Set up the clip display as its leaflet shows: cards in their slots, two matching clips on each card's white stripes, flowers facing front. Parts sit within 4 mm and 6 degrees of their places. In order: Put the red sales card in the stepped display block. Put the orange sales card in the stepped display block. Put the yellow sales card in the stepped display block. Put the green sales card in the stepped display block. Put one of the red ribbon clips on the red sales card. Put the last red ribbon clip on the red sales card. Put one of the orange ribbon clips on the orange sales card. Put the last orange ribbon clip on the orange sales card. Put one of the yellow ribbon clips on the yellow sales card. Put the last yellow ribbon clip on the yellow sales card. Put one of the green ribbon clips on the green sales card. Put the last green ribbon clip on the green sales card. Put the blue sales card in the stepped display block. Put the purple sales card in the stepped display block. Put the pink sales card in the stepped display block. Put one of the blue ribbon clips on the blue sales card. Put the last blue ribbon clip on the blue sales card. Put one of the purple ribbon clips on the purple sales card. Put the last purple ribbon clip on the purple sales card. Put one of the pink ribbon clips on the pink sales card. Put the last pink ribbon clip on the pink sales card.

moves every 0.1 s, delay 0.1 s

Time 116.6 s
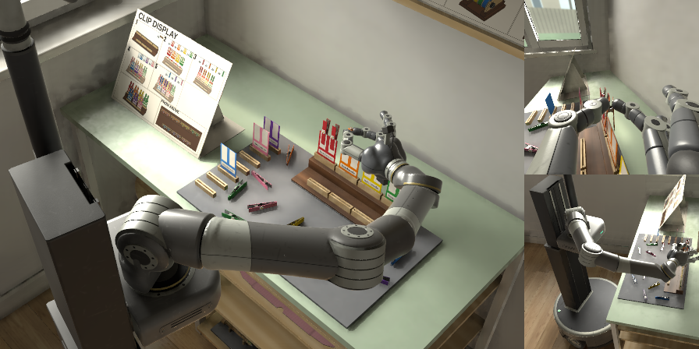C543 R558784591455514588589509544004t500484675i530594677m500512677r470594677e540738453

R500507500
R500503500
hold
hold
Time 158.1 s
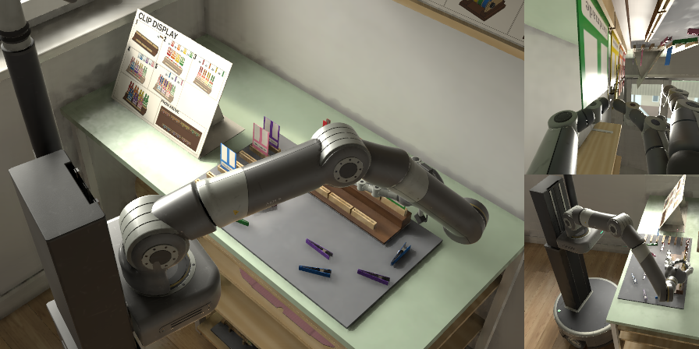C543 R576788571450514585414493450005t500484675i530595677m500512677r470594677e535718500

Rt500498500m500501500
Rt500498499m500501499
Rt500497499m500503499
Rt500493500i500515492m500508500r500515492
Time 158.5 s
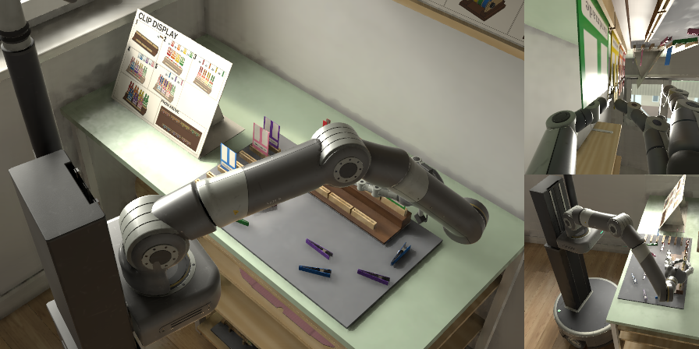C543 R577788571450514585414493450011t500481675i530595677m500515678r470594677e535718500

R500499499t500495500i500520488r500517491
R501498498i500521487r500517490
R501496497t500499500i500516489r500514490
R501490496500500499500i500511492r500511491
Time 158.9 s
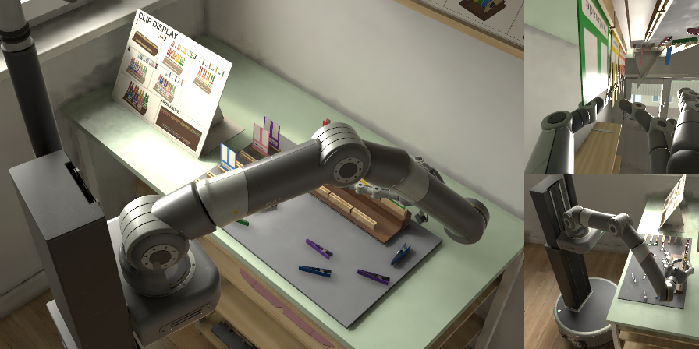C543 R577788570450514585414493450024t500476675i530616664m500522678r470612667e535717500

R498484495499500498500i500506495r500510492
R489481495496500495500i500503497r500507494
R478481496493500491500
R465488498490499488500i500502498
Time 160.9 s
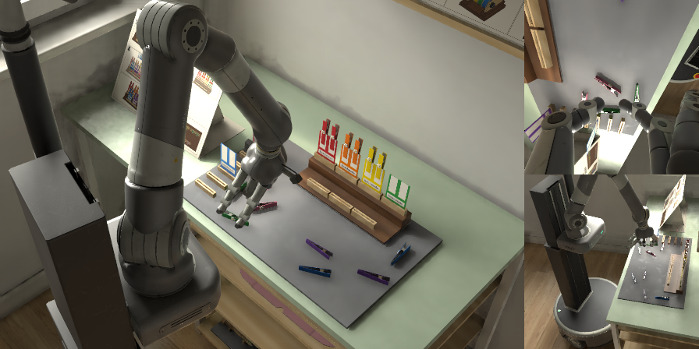C543 R496808566493598520436511424024t500476675i530621660m500523678r470622659e458658517

R469513500488496493500
R469513500488496492500
R468513501488496492500
R470513501489496493500
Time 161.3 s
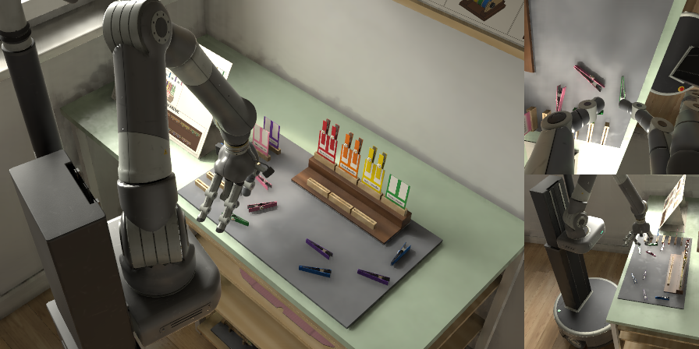C543 R482814566504600502441504419024t500476675i530621660m500523678r470622659e441662525

R478510500492497495500
R487506500495498497500e474512509
R494503500497499499500e483508506
R497501500e491505503
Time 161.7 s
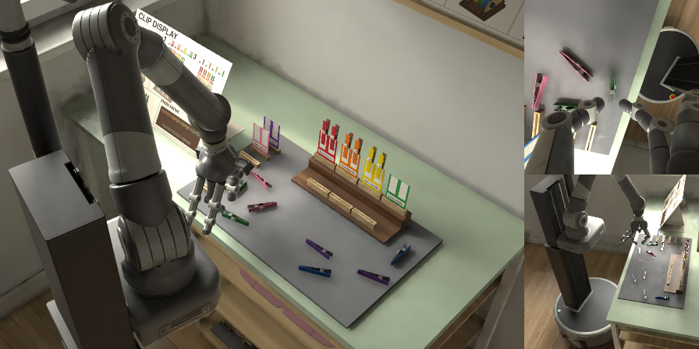C543 R474817566511599492445499417024t500476675i530621660m500523678r470622659e426668531

hold
hold
hold
hold
R500504499
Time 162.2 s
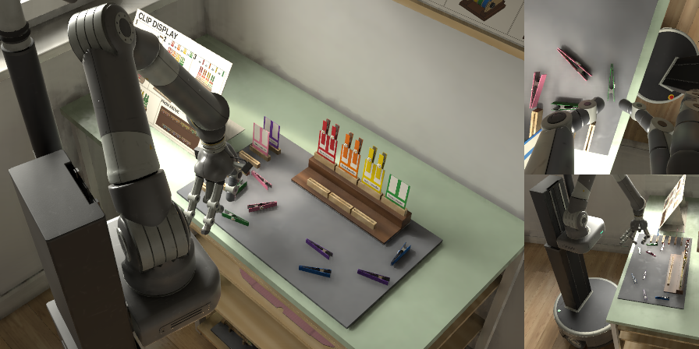C543 R473817566511599491445498417024t500476675i530621660m500523678r470622659e423669531

R500507499e496506506
R500511499500499500500e492511510
R500514499e492513512
R500514499e495512512
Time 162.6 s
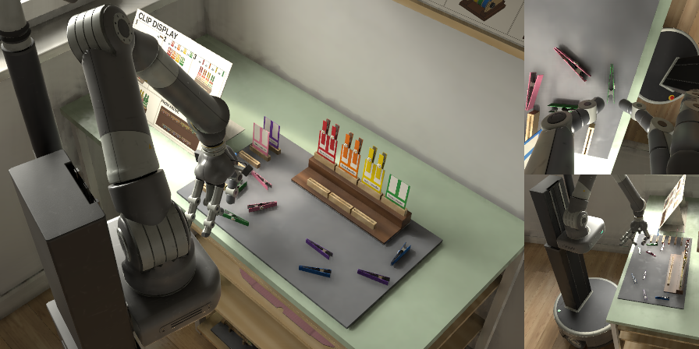C543 R473820565511599491445498416024t500476675i530621660m500523678r470622659e422672534

R500512499e497509509
R500508499e499506506
R501504500e501503503
Re501501501
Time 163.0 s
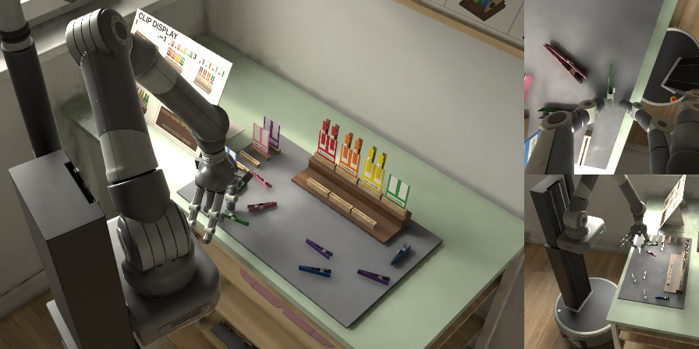C543 R473826565511599491446498416024t500476675i530621660m500523678r470622659e420676538

R500501500t500499501
hold
hold
Rt500498501
hold
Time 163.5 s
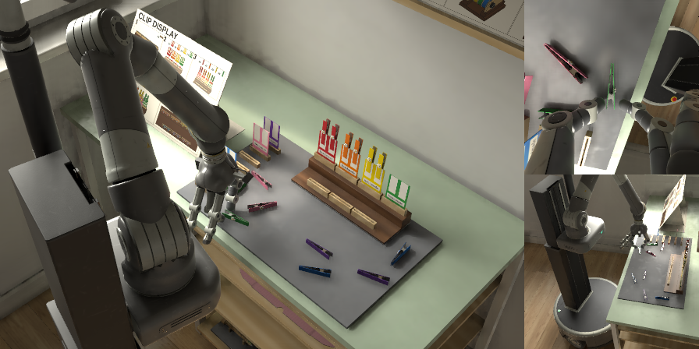C543 R473826565511599491446499416023t500477675i530621660m500523678r470622659e420676538

Rt500503501i500503497m500495500
Rt500504501
Rm500495500
Rt500505500i500504496m500495500
Rt500506500m500495500
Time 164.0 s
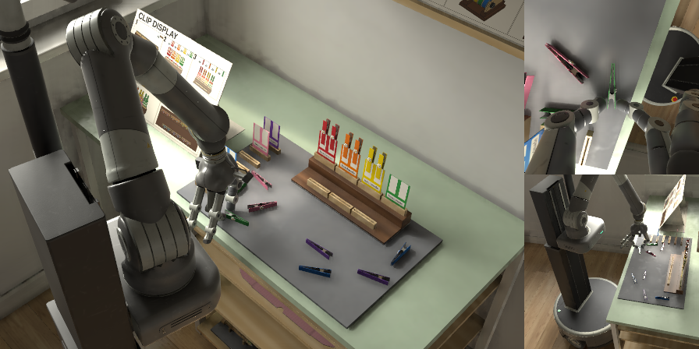C543 R474826565511599492446499416016t500478676i530620661m500518678r470622659e420676538

Rt500506499m500495500
Rt500507499m500495500
Rt500505498m500496498r500502498
R499501498t500513495i500502498m500484493r500499500
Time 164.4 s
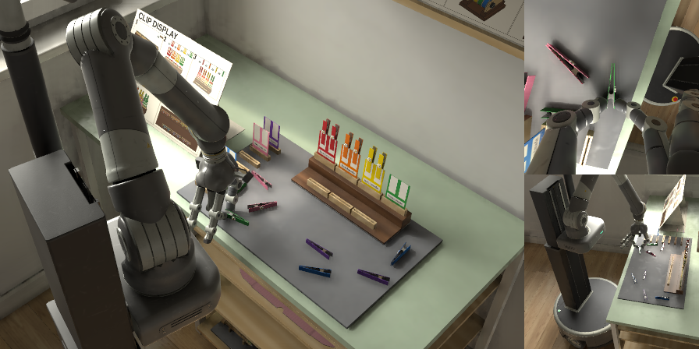C543 R474825566511599492446499416011t500480677i530620661m500514679r470622659e420676538

R499499498t500520491i500498502m500474486r500496503
R501493498t500522490i500495504m500470484r500493505
R504484499501500501500i500493505m500474487r500494504
R511478499504501503500t500513495i500492506m500482492r500496503
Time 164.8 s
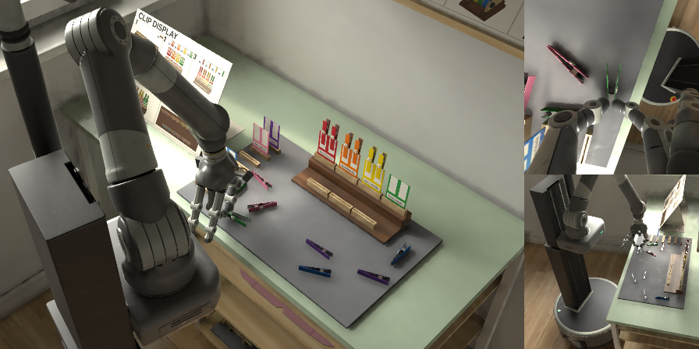C543 R474823565511599491446499416003t500484675i530616665m500511676r470612668e420675537

R525477499508503505500t500508497i500492505m500489495r500498501e533477483
R537478498512505507500t500510497i500493504m500485494e547476482
R539481498513505509500t500509497m500487495e547481484
R537482498513505509500t500508497i500494503m500488495e543486485
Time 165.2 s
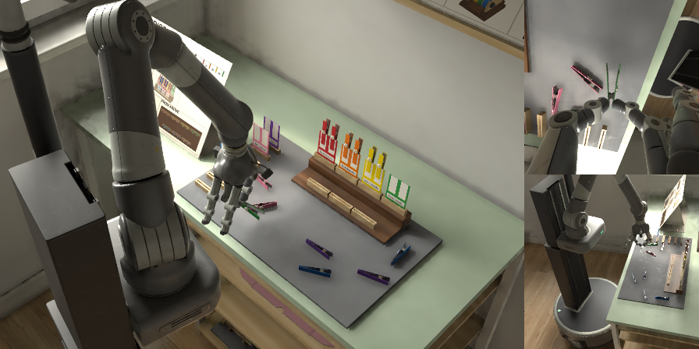C543 R486814565502600505441506419004t500484676i530606671m500511677r470603673e432666530

R536483498512505508500i500494503
R537482498512504508500i500494503
R538482498513504509500i500495503
R540482498513505510500i500495502
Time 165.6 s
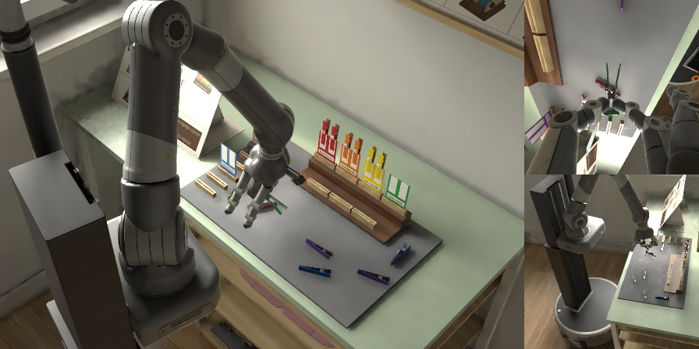C543 R501806564491597524435512425004t500484676i530599674m500511677r470602674e451661523

R543481497514505511500t500510496i500497501m500485493
R545480497514505512500t500513494m500481491
R547479498515505513500t500515493i500499500m500478489
R549479498515505514500t500517492m500474487
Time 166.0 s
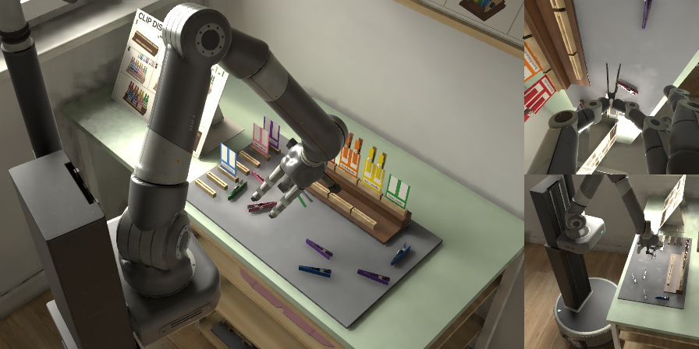C543 R520797564478587544427515434003t500484675i530595676m500511677r470602674e468662520

R550479498515505514500t500519491m500472485
R550479497516505515500
R550479497516505516500
R551479498515504516500
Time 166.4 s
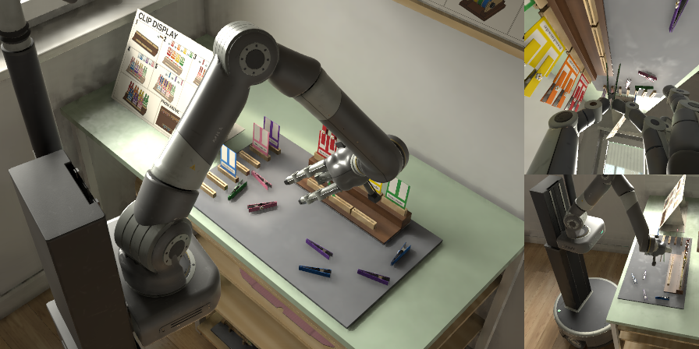C543 R542787563465568564419513443003t500485675i530594676m500511677r470602674e490671518

R551479499515503516500
R550480499515503517500
R550481499515503517500
R550483500515502517500
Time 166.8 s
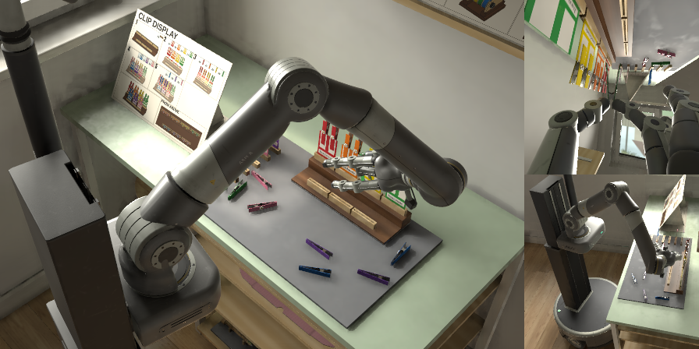C543 R564777562455543578414504449003t500485675i530594676m500511677r470602674e513686510

R547492500514502517500
R541501500513502515500
R525508501509501509500
R510510501504501505500
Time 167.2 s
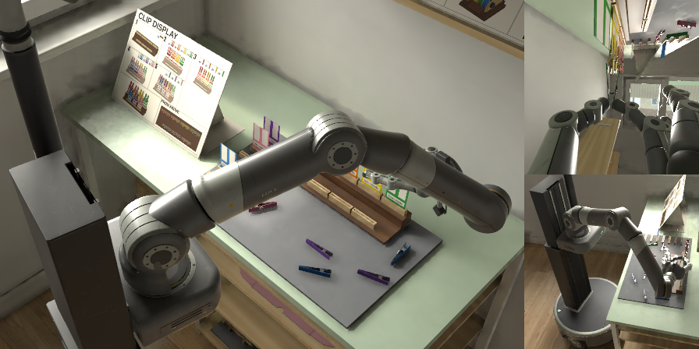C543 R584773561450517585414494450003t500485675i530594676m500511677r470602674e532709499

R501507502
R499504502t500513494i500499501m500480490
Rt500507497i500498501m500488495r500505497
Ri500499501
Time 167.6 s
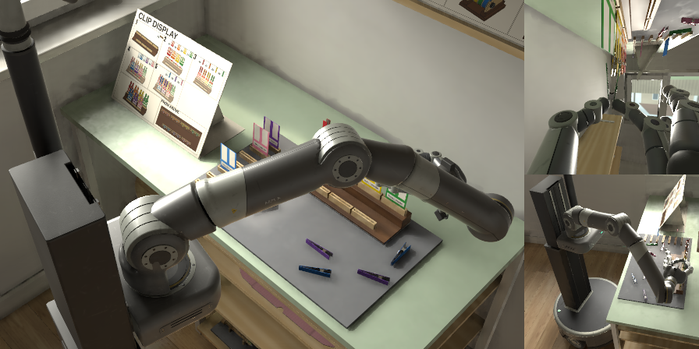C543 R585775562450513585414493450003t500485675i530594676m500511677r470602674e535716497

hold
R500500500i500501500r500504497
R500501500
R500505500
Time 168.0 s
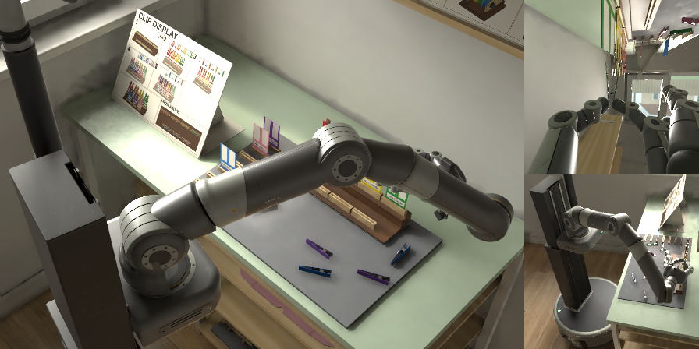C543 R585775562450514586413493450004t500484675i530594677m500511677r470604673e535716498

R500511500
R500517501501500500500
R500521501
R500520500
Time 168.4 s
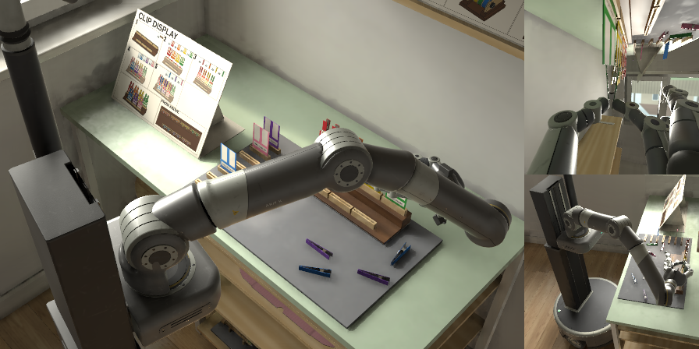C543 R585781562450513586414493450004t500484675i530594677m500511677r470602674e536719498

R500517500
R500512500
R499507500
R499503500
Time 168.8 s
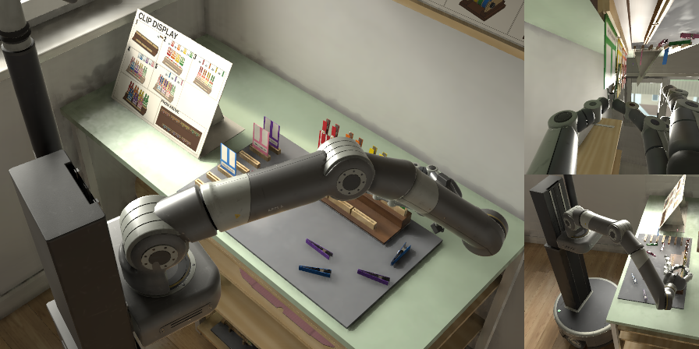C543 R585788562450513586414493450004t500484675i530594677m500511677r470602674e537725498

R500501500
hold
hold
Rt500506498m500491497r500504497
Rt500502499m500497499r500501499
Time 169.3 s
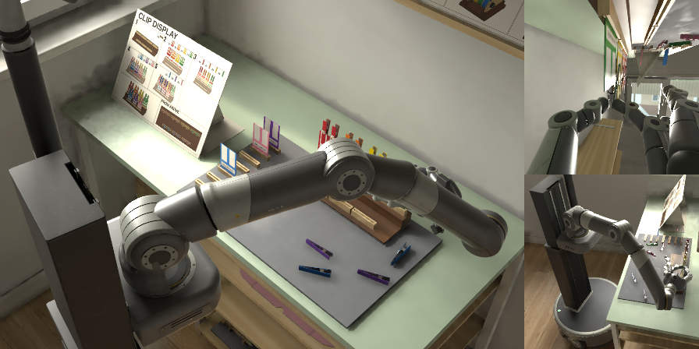C543 R585788562450513586413493450004t500484675i530594677m500511677r470602674e537725498

Rt500499500m500501500r500501500
Rt500498500m500501500
Rt500498500m500501499
Rt500497499i500502499m500503499r500503498
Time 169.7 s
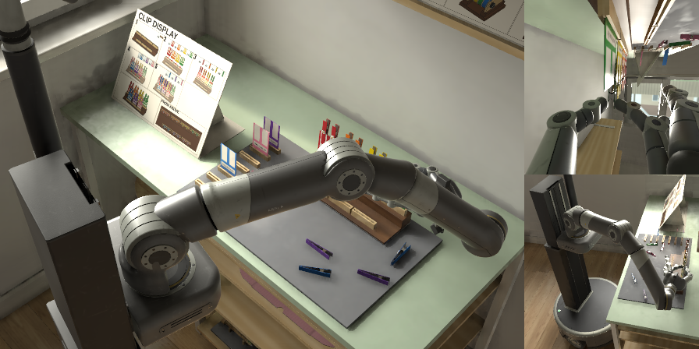C543 R585788562450513586413493450010t500481676i530594677m500514678r470601675e537725498

Rt500493499i500516491m500508499r500512492
Rt500494500i500523486m500507500r500512492
R501497498t500497501i500522486m500505501r500512492
R502493496i500515489r500510492
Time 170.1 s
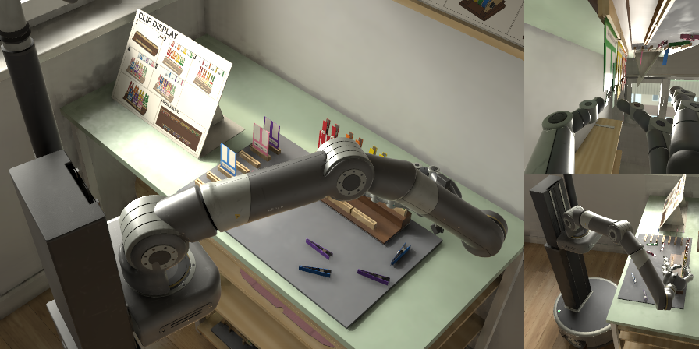C543 R585788562450513586413493450021t500476675i530608670m500520677r470610669e537725498

R501486495500500498500i500509493r500508494
R497480495499499496500
R484480499499498488500r500505496
R471485504499496480500i500501499r500505495
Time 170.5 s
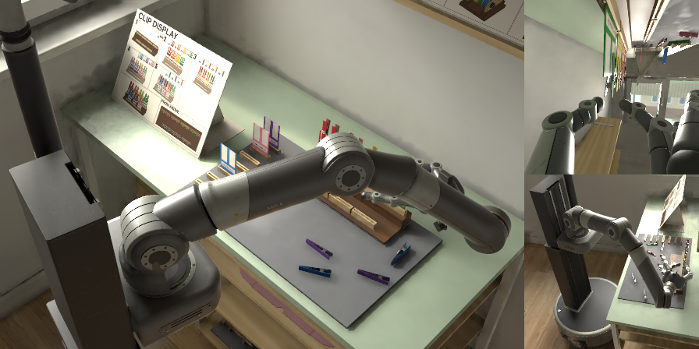C543 R585783560450515585413496450024t500475676i530624658m500522678r470620662e536719497

R461494508498494475500
R457504509497492473500r500503497
R456510508496491472500r500503497
R456513508496489472500i500502498r500503497
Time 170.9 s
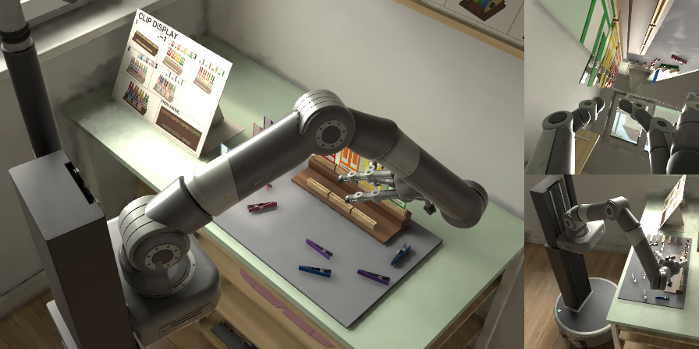C543 R570781563453534581421525444024t500475676i530623659m500522678r470620661e524696503

R456514508496488473500r500503497
R457515509495487474500r500503497
R457516509495485475500i500503497r500503497
R456516509494484475500
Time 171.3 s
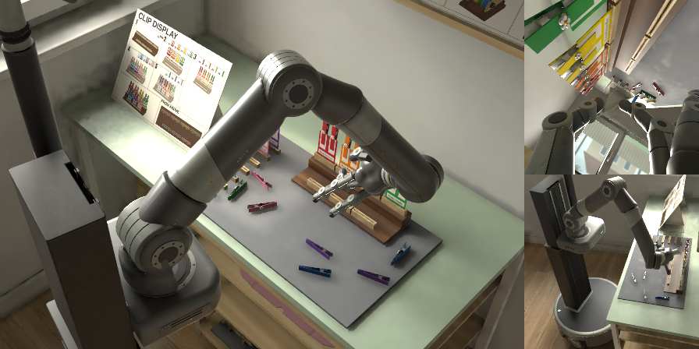C543 R550788567459557571448550431024t500475676i530623659m500522678r470619662e508680510

R456516509493484476500r500506494
R456515509493483477500
R456516509493481478500
R456516509492480479500e460484509
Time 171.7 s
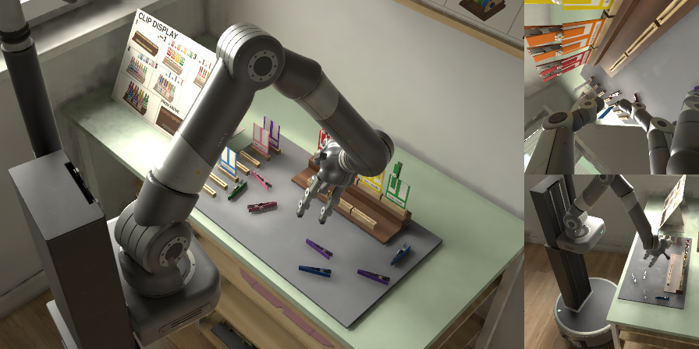C543 R531795570468576556487556418024t500475676i530623659m500522678r470618662e490669514

R456516509491480480500
R456516509491479481500
R456517509490478483500
R455517510489478484500
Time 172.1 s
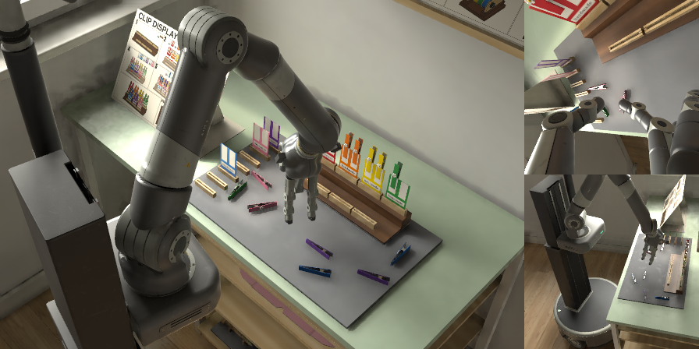C543 R512803574479590538530543415024t500475676i530623659m500522678r470619662e474663517

R455517511489477485500
R455517509489477486500
R456517509488477488500e468507519
R458517509487478489500e473509519
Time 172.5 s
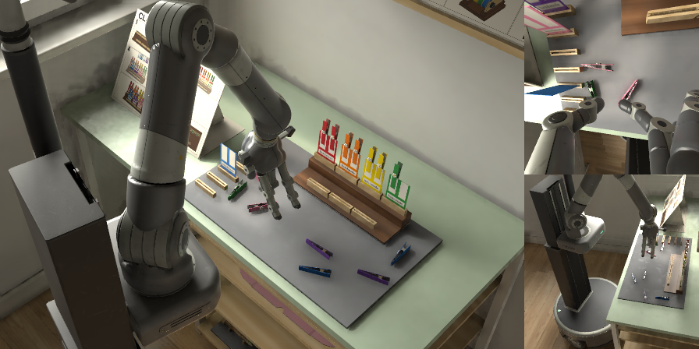C543 R492811578491598517565519427024t500475676i530622659m500522678r470619662e459663524

R468513507490483492500
R479509505493488495500
R489504502496494498500
R495502501498497499500
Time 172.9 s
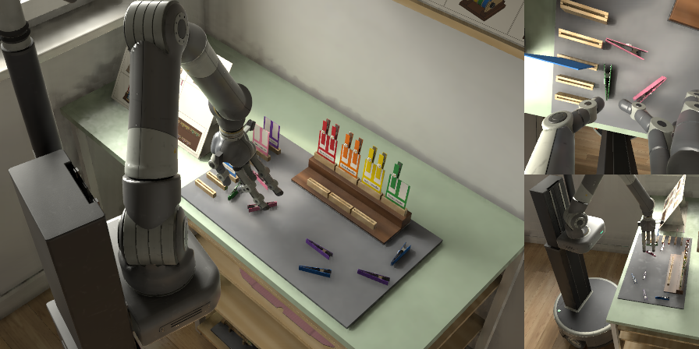C543 R478817581501600501584500446024t500475676i530622659m500522678r470619662e448667532

R499501500500499500500
hold
hold
hold
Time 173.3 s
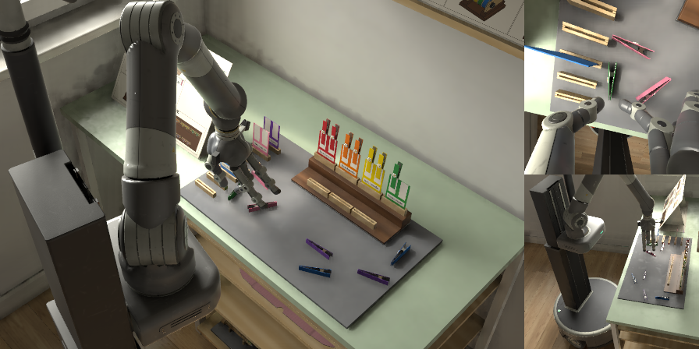C543 R477817581502600499585498448024t500475676i530622659m500522678r470619662e447667532

R500503500500501500500t500503499i500502498m500497499
R500507500t500509497i500499500m500487496r500503497
R501511500500502500500t500503499i500502498m500497499r500506495
R501514500500503500500t500509497i500501499m500488496r500503497
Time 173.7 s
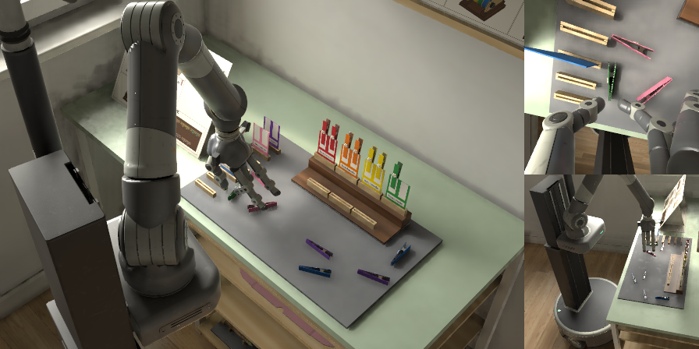C543 R477819581501600499585498447017t500478675i530621660m500518677r470619662e447668534

R501514500t500498501i500506495m500504502r500506495
R500511500t500504499i500503497m500495499r500501499
R500508499t500497502i500505496m500506503r500503497
R500505499i500504496
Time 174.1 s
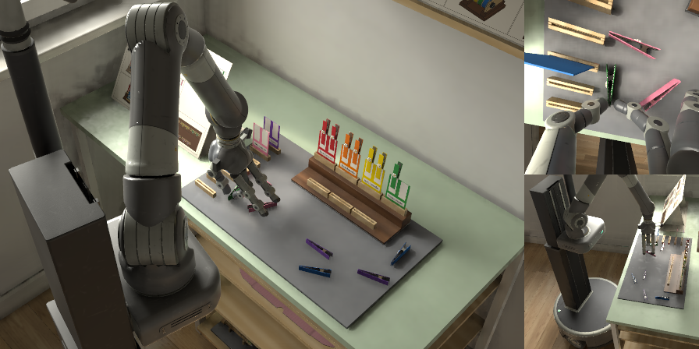C543 R477824581501600499583498445009t500482674i530621660m500514676r470623658e448671538

hold
hold
Ri500505496
hold
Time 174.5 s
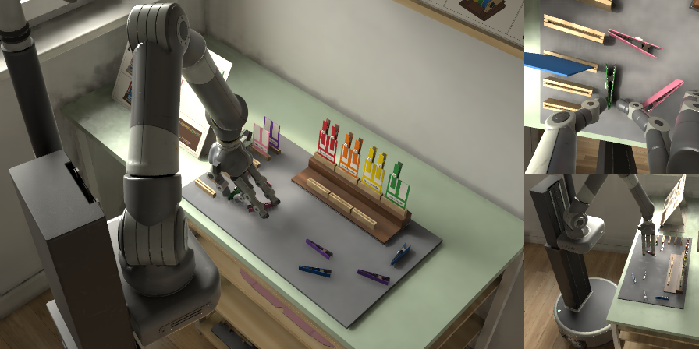C543 R477826581501600499583498445014t500480676i530621660m500518678r470625657e449672538

Ri500503497
hold
Rt500502500m500498500
Rt500505500m500495500
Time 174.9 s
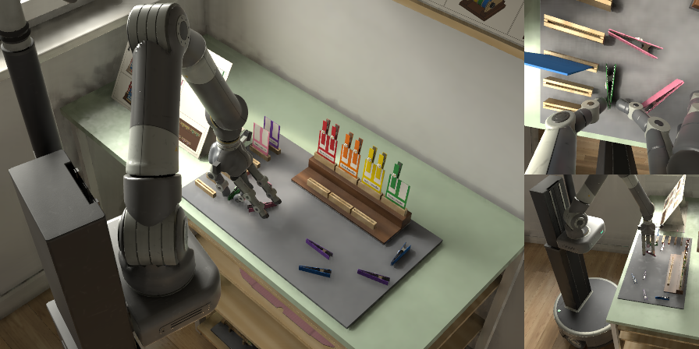C543 R477826581501600499583498445015t500480676i530625657m500518678r470625657e449672538

hold
Rt500505500m500495500
Rt500505500m500495500
Rt500505500m500495500
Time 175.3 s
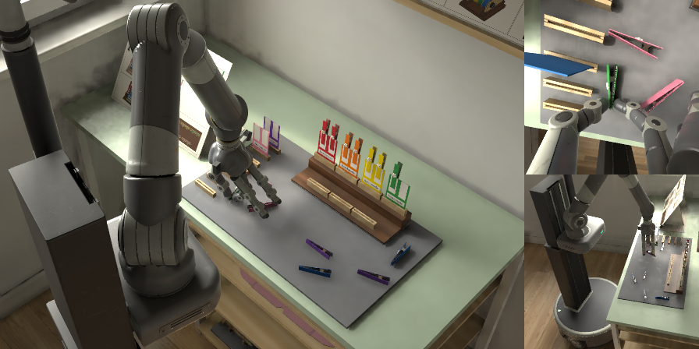C543 R477826581501600499583498445005t500484676i530625656m500513678r470625657e449672538

Rt500502499i500499501m500497499r500500501
Rt500504498i500496504m500493497r500496504
Rt500507496i500493506m500489494r500493506
R500498500i500493506m500489494r500490508
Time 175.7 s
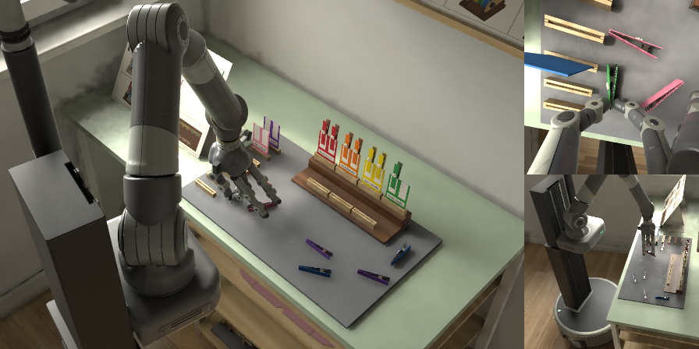C543 R477826581501600499583498445002t500486676i530624657m500512678r470625657e449672538

R500495500t500508497i500492506m500488495r500491507
R500494491500495500500i500492506r500494504
R499494478500486500500i500492506r500498502
R499497470500481500500i500492505
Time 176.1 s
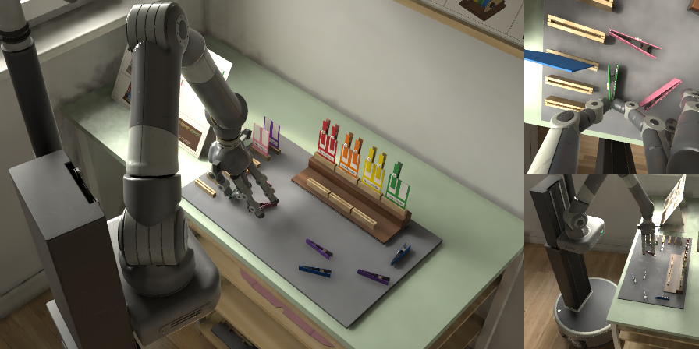C543 R477824580501600499585498447001t500486676i530615665m500511678r470609670e449671536

R499501470499481500500i500492505r500501499
R499505479499487500500i500493504
R500506491i500492504r500497502
R500504499r500496502
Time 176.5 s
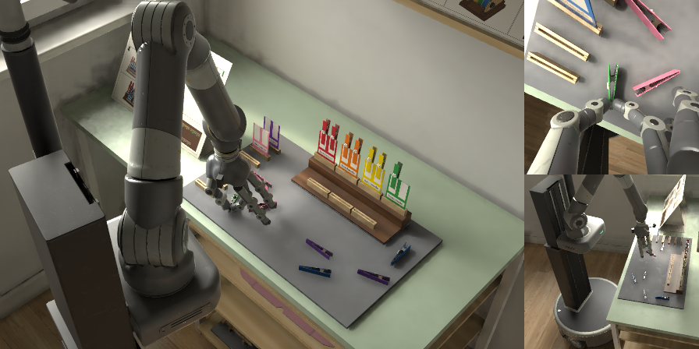C543 R477824568502600499596498471001t500487676i530605671m500511678r470608670e453667531

Ri500494503
R500500500i500494503
Rr500496502
Rt500507497m500490496r500496502
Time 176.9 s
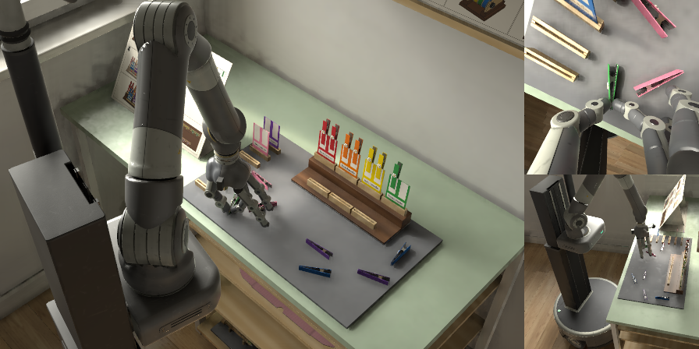C543 R477825568502600499596498471001t500487676i530597675m500511678r470604672e453667532

Rt500503499i500501500m500495499r500499501
R500500500501500500500t500499500i500503499m500501500r500502499
Rt500498500m500502500
R500500500500500500500t500497500i500501499m500503500
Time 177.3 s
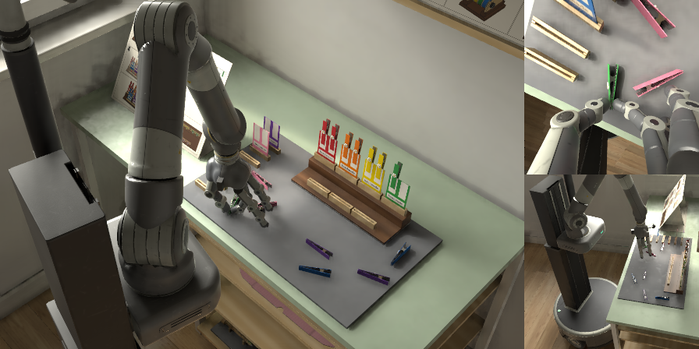C543 R477825568502600500596498471003t500485676i530597676m500512678r470602673e453667532

R500500500t500496500m500503500
Rt500491500i500510494m500509500r500509495
R500498499i500517490r500514490
R500494500i500516490r500515489
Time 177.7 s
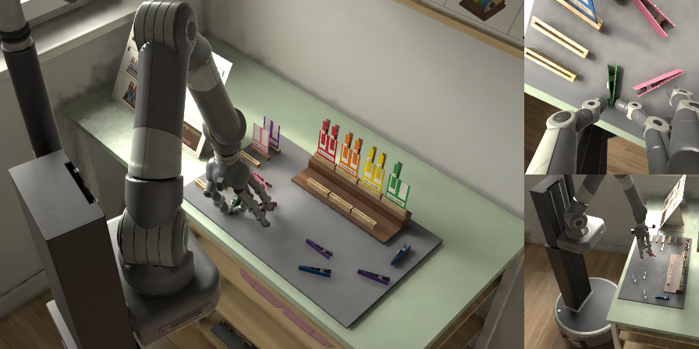C543 R477825568502600500596498471015t500480676i530602672m500518678r470609670e453667532

R502489506498500501500i500515489r500510492
R504486513496500501500i500512491r500511491
R507486522494500502500i500509493
R508487529492500502500
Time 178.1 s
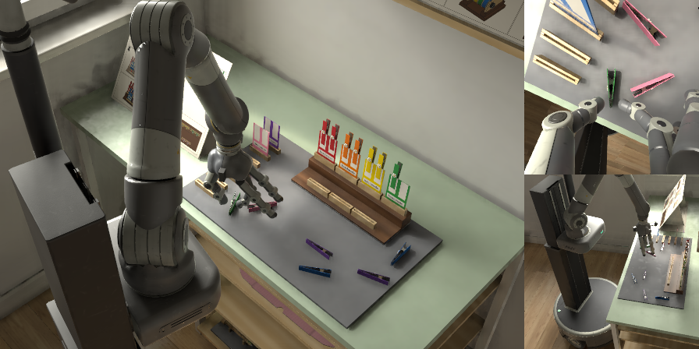C543 R478820571501600496596498471023t500476676i530622659m500522678r470621660e452666531

R508491528493500502500r500502498
R506496520495500502500i500501499
R503499511497500501500
R502500505r500503498
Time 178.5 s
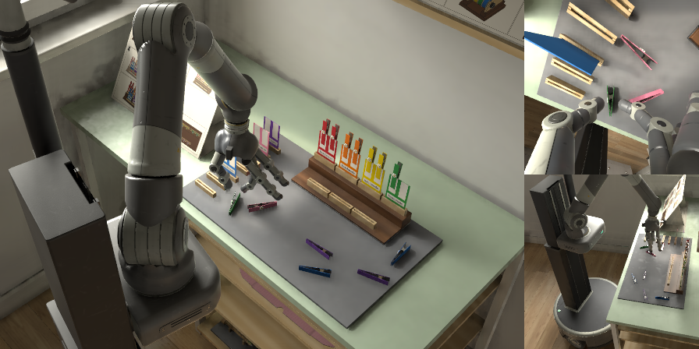C543 R481817581498599486596498471023t500476676i530624657m500522678r470623659e452671537

hold
R500499500r500502498
hold
hold
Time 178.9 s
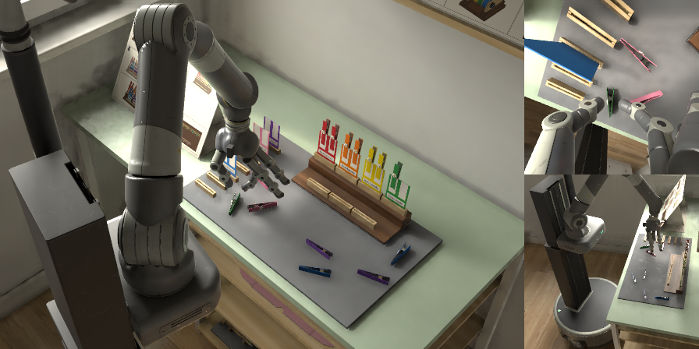C543 R481817582498599486596498471023t500476676i530625657m500522678r470625657e452672538

R500503500500499500500
R500507500500498500500
R499512500500497500500
R499515499500497500500
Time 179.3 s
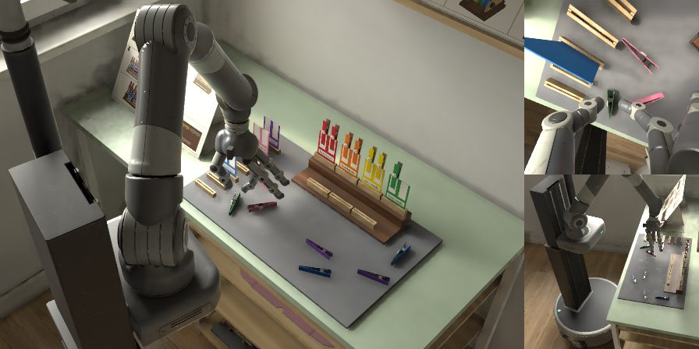C543 R481819582498599486596498473023t500476676i530625657m500522678r470625657e452673539

R500514499
R500512500
R499508500
R499505500
